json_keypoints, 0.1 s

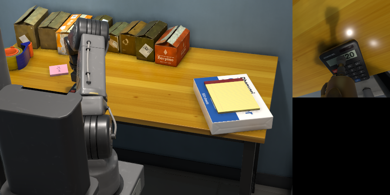R 602 276 19, 7 -1 -100, -21 -98 0, 0. Base. Camera -871 -466 1001, 80 26 -54, 30 -95 -3
{"arm": {"points": [593.1, 277.6, 138.5, 603.6, 285.7, 18.9, 599.4, 266.1, 18.8]}, "base": [0.0, 0.0, 0.000]}

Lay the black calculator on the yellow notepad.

{"arm": {"points": [592.7, 277.6, 150.5, 603.6, 285.7, 30.9, 599.4, 266.1, 30.8]}, "base": [0.0, -0.2, 0.000]}
